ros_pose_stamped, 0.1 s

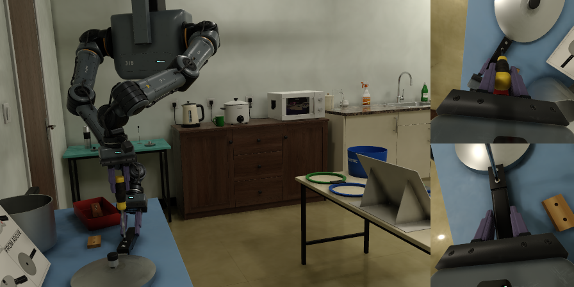R 526 75 35, 65 15 -74, 23 -97 0, 34. L 602 91 207, -1 0 -100, 58 -81 -1, 29. Base. Camera 1608 592 513, -96 -20 -17, -20 98 -4
right_pose: {position: {x: 0.5262, y: 0.0747, z: 0.0347}, orientation: {x: -0.927, y: -0.107, z: -0.357, w: 0.039}}
right_gripper: {position: 0.0342}
left_pose: {position: {x: 0.6024, y: 0.0909, z: 0.2068}, orientation: {x: -0.952, y: -0.305, z: 0.005, w: 0.003}}
left_gripper: {position: 0.0285}
base: {forward: 0.0000, left: 0.0000, turn_left: 0.000}

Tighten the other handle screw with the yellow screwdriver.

right_pose: {position: {x: 0.5258, y: 0.0747, z: 0.0340}, orientation: {x: -0.928, y: -0.108, z: -0.355, w: 0.039}}
right_gripper: {position: 0.0000}
left_pose: {position: {x: 0.6024, y: 0.0909, z: 0.2163}, orientation: {x: -0.932, y: -0.362, z: 0.001, w: 0.003}}
left_gripper: {position: 0.0000}
base: {forward: 0.0000, left: -0.0001, turn_left: 0.000}
